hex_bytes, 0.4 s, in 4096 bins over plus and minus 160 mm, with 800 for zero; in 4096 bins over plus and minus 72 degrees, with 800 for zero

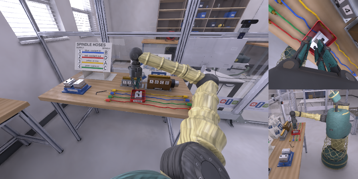R 9 365 593, -1 100 0, 95 1 32, 20. Base. Head -42 34. Camera 481, 0 56 83, 100 0 0

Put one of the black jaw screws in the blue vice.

79F89984D7F97FE798D17800800800800800
